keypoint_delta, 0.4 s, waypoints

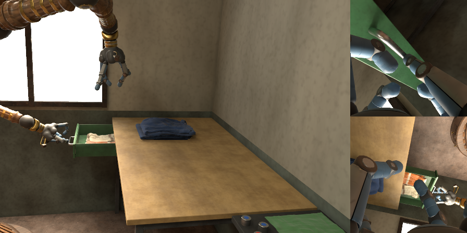R -281 285 1609, 9 99 11, -92 4 38, 35, tips 0 -27 179, 144 0 160, 0 27 179, -145 0 159. L -660 759 2034, 68 54 49, -45 84 -31, 14, tips 0 0 179, 34 0 133, 0 -34 132, -34 0 132. Base. Camera 1484, 2 26 97, 100 -7 0

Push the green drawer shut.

R500500500497501501505500498t500499500i503500497m500500500r499500499 L531499509503498498499506496t500500499i500500500m500501500r500500500 B500500500
